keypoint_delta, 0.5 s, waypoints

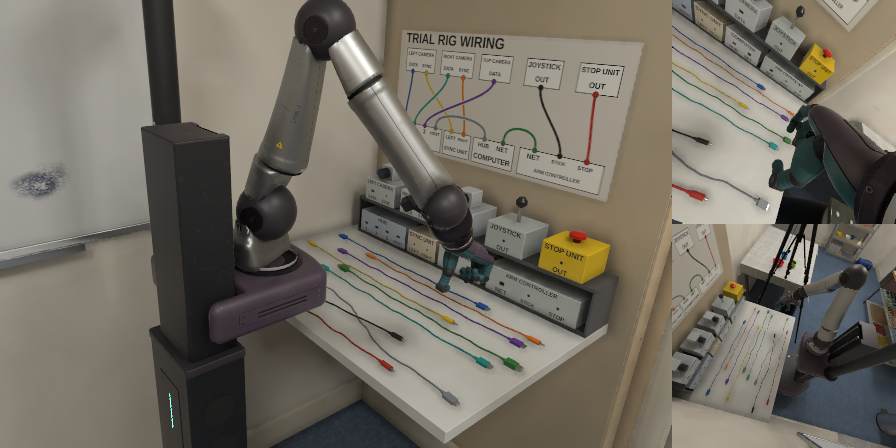R 259 493 935, -6 100 7, 77 0 64, 31, tips 17 14 110, 16 77 108, 6 44 74, -10 40 66, -21 39 60. Base. Camera 683, 1 36 93, 100 -4 0

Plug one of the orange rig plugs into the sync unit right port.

R480526622496496534470495513t500511495i502487497m500500499r500500499l501500500 B500500500
